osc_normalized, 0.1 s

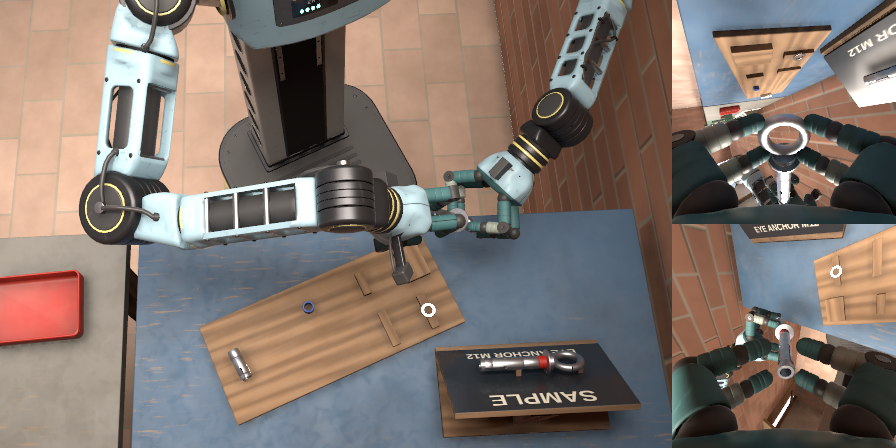R 454 -26 244, 10 56 -83, -29 -78 -56, 21, tips 19 -18 109, 19 19 109, -19 19 109, -19 -19 109. L 451 39 135, 27 -86 -44, 96 18 24, 33, tips 19 24 109, 19 -24 110, -19 -21 110, -19 21 109. Base. Camera 708 -297 1228, -30 15 -94, 44 90 0

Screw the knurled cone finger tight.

[-0.007, 0.024, 0.010, -0.035, -0.191, 0.279, 0.63, 0.000, 0.000, 0.000, 0.000, 0.000, 0.000, 0.000, 0.000, 0.000, 0.000, 0.000, 0.000, 0.000, 0.000, 0.000, 0.000, 0.000, 0.000, 0.69, 0.000, 0.000, 0.000, 0.000, 0.000, 0.000, 0.000, 0.000, 0.000, 0.000, 0.000, 0.000, 0.000, 0.000, 0.000]
